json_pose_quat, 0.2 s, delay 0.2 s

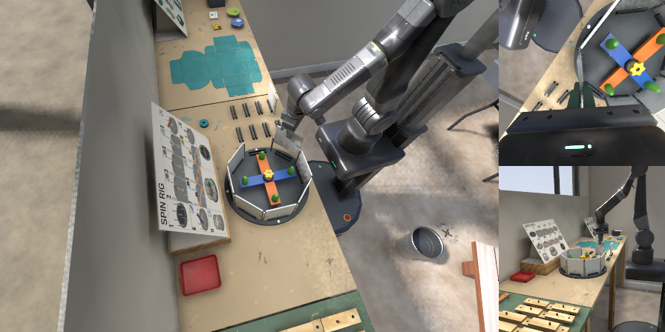R 363 -51 183, 0 0 -100, 76 65 0, 4. Base. Camera 692 405 917, -17 -45 -88, -95 31 2
{"arm": {"position": [0.363, -0.051, 0.183], "rotation": [0.001, -0.417, -0.909, 0.001], "gripper": 0.004}, "base": [0.000, 0.000, 0.000]}

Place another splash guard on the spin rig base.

{"arm": {"position": [0.362, -0.051, 0.131], "rotation": [-0.001, -0.418, -0.909, 0.000], "gripper": 0.000}}
